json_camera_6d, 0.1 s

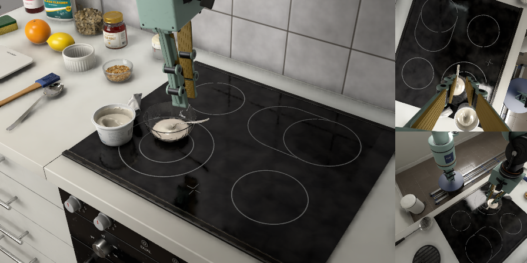R -29 -84 1034, 10 81 57, -43 56 -71, 28. Camera 1606, -1 -80 -60
{"arm": {"position": [-0.029, -0.084, 1.034], "rotation": [0.896, 0.175, -0.408, -0.432, 0.556, -0.710], "gripper": 0.028}}

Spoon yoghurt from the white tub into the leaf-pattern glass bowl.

{"arm": {"position": [-0.054, -0.081, 0.988], "rotation": [0.896, 0.177, -0.407, -0.433, 0.551, -0.714], "gripper": 0.028}}
